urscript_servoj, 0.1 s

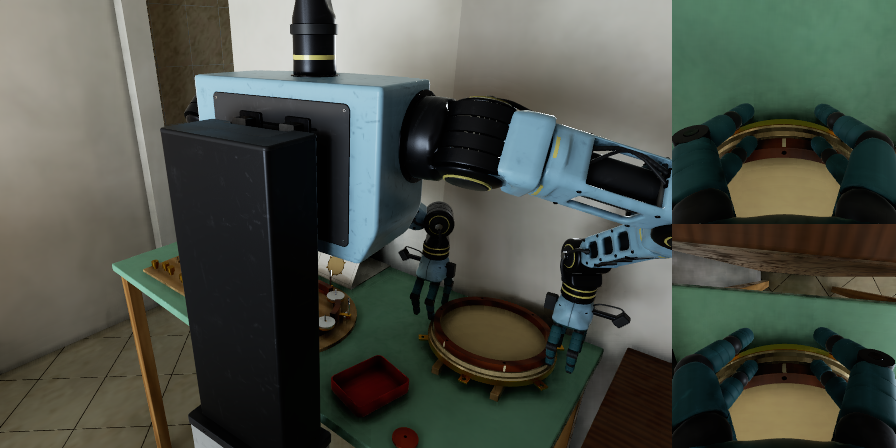R joints 62 66 -101 95 -108 55 37, 403 -359 59, 0 0 -100, -100 2 0, 56, tips 19 -36 131, 19 36 131, -19 36 131, -19 -36 131. L joints 45 -1 -78 67 -136 82 65, 409 -64 61, 0 0 -100, 100 -2 0, 56, tips 19 36 131, 19 -36 131, -19 -36 131, -19 37 131. Torso joints 863. Base. Camera -471 -414 651, 75 54 -38, 58 -81 0
servoj([1.0737, 1.1601, -1.7602, 1.6615, -1.8772, 0.9589, 0.6415]) # right
rq_move(128) # right
set_thumb([0.019, -0.036, 0.131]) # right
set_index([0.019, 0.036, 0.131]) # right
set_middle([-0.019, 0.036, 0.131]) # right
set_ring([-0.019, -0.036, 0.131]) # right
servoj([0.7828, -0.0210, -1.3566, 1.1635, -2.3770, 1.4384, 1.1288]) # left
rq_move(128) # left
set_thumb([0.019, 0.036, 0.131]) # left
set_index([0.019, -0.036, 0.131]) # left
set_middle([-0.019, -0.036, 0.131]) # left
set_ring([-0.019, 0.037, 0.131]) # left
set_torso([0.863])
set_base([0.000, 0.000, 0.0000])

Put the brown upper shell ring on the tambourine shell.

servoj([1.0733, 1.1517, -1.7594, 1.6697, -1.8853, 0.9638, 0.6596]) # right
servoj([0.7850, -0.0417, -1.3568, 1.1413, -2.3778, 1.4334, 1.1310]) # left
set_thumb([0.018, 0.037, 0.131]) # left
set_ring([-0.019, 0.037, 0.130]) # left
set_base([0.000, 0.000, 0.0002])
